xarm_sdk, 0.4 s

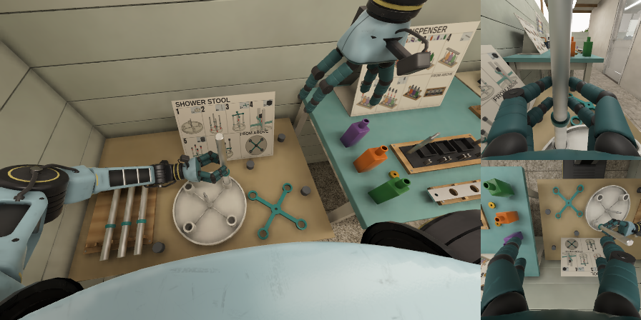R 367 -243 512, 0 0 -100, 0 100 0, 112, tips 19 -66 131, 19 66 131, -19 66 131, -19 -66 131. L 425 5 191, 0 -100 0, -100 0 0, 19, tips 19 17 130, 19 -18 131, -19 -18 131, -19 17 131. Base. Camera 119 -11 751, 49 -8 -87, -15 -99 0
right.set_servo_cartesian([367.5, -243.4, 512.3, 180.0, -0.1, 180.0])
right.set_gripper_position(850)
right.move_thumb(18.6, -65.8, 131.2)
right.move_index(18.6, 65.7, 131.2)
right.move_middle(-18.6, 65.7, 131.2)
right.move_ring(-18.6, -65.7, 131.2)
left.set_servo_cartesian([424.7, 5.4, 190.6, -157.3, -89.7, -112.8])
left.set_gripper_position(142)
left.move_thumb(18.6, 16.7, 130.3)
left.move_index(18.6, -18.2, 131.1)
left.move_middle(-18.6, -18.0, 131.2)
left.move_ring(-18.6, 16.9, 130.7)
base.move(0.0, 0.0, 0.0)

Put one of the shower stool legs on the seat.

right.set_servo_cartesian([367.3, -243.2, 512.3, 180.0, -0.1, 180.0])
left.set_servo_cartesian([424.8, 4.8, 178.8, -153.7, -89.5, -116.3])
left.set_gripper_position(31)
left.move_thumb(18.6, 2.7, 125.3)
left.move_index(18.6, 6.8, 119.1)
left.move_middle(-18.6, 6.8, 118.9)
left.move_ring(-18.6, -6.1, 120.7)
